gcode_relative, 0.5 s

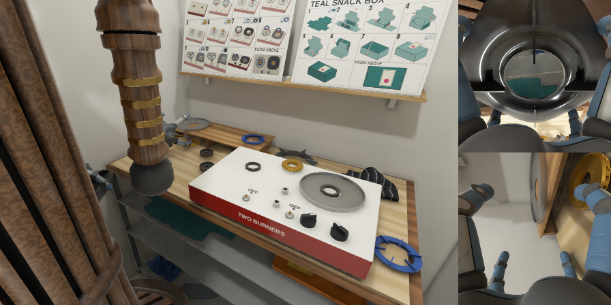R 721 -49 904, 99 -5 -16, -8 71 -70, 180, tips 0 -100 179, 99 -1 179, 0 100 179, -100 0 179. L 219 166 846, 14 -10 -98, -17 98 -13, 195, tips 0 126 167, 127 0 167, 0 -127 167, -127 0 167. Base. Camera -374 -473 1362, 88 11 -47, 12 -99 -1

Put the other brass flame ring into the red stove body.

T1 G91 G1 X-55.5 Y0.1 Z0.0
T1 M100 (index) 1.3 1.1 -0.7
T2 G91 G1 X-0.3 Y-0.1 Z0.1
